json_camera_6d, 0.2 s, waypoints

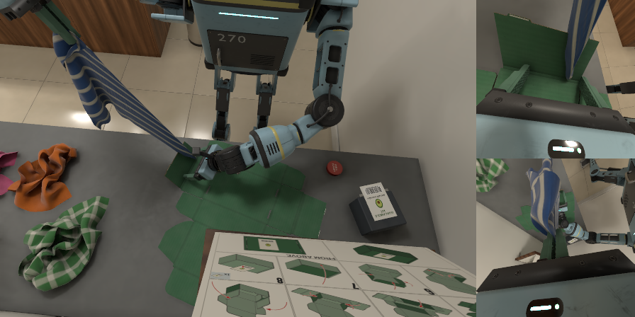R -338 -248 549, 38 53 76, 38 -83 40, 4. L -156 19 965, -68 7 73, 37 -83 42, 97. Base. Camera 896, 3 -44 -90
{"right": {"position": [-0.338, -0.248, 0.549], "rotation": [-0.846, -0.135, 0.517, 0.378, -0.834, 0.401], "gripper": 0.004}, "left": {"position": [-0.156, 0.019, 0.965], "rotation": [-0.638, -0.557, -0.532, 0.370, -0.827, 0.423], "gripper": 0.097}, "base": [0.000, 0.000, 0.000]}

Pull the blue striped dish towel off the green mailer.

{"right": {"position": [-0.342, -0.253, 0.540], "rotation": [-0.843, -0.130, 0.523, 0.382, -0.829, 0.409], "gripper": 0.000}, "left": {"position": [-0.149, 0.028, 0.987], "rotation": [-0.674, -0.554, -0.489, 0.379, -0.827, 0.416], "gripper": 0.096}, "base": [0.000, 0.000, 0.000]}
